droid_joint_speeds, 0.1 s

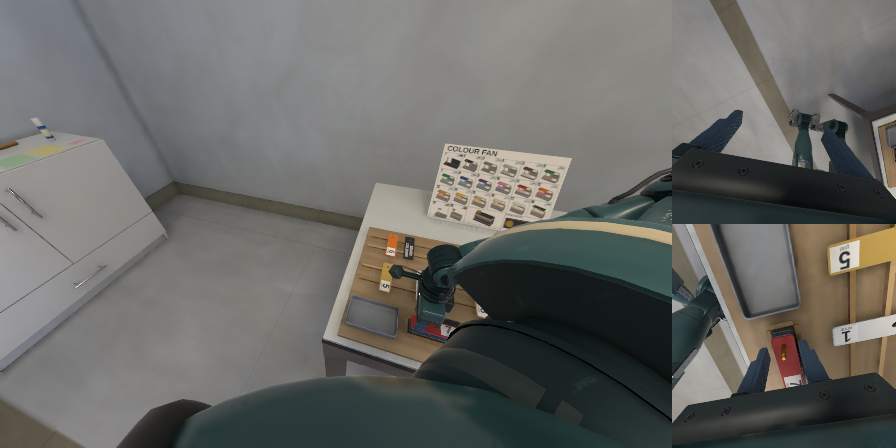R joints 68 98 -116 135 -126 57 10, 199 -369 69, 0 0 -100, 62 -79 0, 41. L joints 140 64 -123 105 113 -98 36, 405 339 400, 0 0 -100, 0 -100 0, 110. Torso joints 341. Base. Head -35 41. Camera 99 -48 612, 62 -43 -66, -57 -82 0

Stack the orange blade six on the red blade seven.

[0.15, 0.28, 0.39, 0.19, 0.47, 0.36, -0.24, 0.63, 0.00, 0.00, 0.00, 0.00, 0.00, 0.00, 0.00, 0.00, 0.000, 0.000, 0.000, 0.00, 0.00, 0.00]
